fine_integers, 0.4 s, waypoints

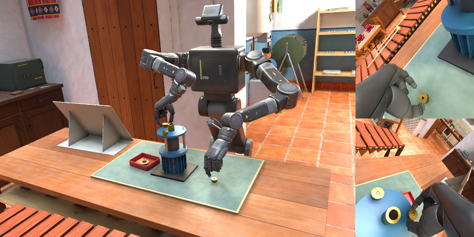R 539 -42 1070, 0 0 -100, 47 -88 0, 13, tips 13 27 124, 16 66 125, 7 44 66, -9 40 58, -21 40 53. L 587 202 902, 0 0 -100, -94 34 0, 21, tips 15 -22 124, 15 -72 125, 7 -43 74, -10 -40 66, -21 -39 59. Base. Camera 1573 611 1519, -82 -47 -33, -47 88 -7
53915,-4229,107038,30461,7647,43,1310,1335,2683,12393,1566,6585,12487,659,4401,6563,-925,3971,5798,-2143,3967,5252,58701,20198,90216,18006,-25704,-2,2115,1465,-2154,12449,1505,-7190,12540,662,-4347,7359,-980,-3995,6597,-2136,-3942,5944,0,0,0

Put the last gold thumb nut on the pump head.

53838,-4190,106962,23873,20496,-43,1592,1422,2505,12387,1544,6780,12457,660,4402,6765,-925,3971,6048,-2085,3864,5621,58676,20224,90183,18052,-25680,4,2097,1406,-2132,12475,1505,-7180,12551,658,-4343,7363,-976,-4088,6491,-2093,-3945,5928,-7,-1,-2
